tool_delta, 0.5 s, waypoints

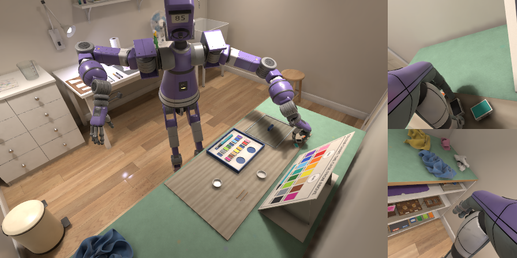R -441 667 752, 0 100 0, -15 0 -99, 96, tips 15 -12 123, 21 106 124, 4 106 125, -13 107 122. L 568 825 851, 0 100 -1, -100 0 5, 21, tips 15 -21 124, 15 -72 126, 6 -44 74, -10 -40 66. Base. Camera 854, -2 65 76, 100 3 0

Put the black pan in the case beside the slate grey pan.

R500500500t500500500 L500500504500499502492t500495500i500506500m500500499r500500500 B500500500
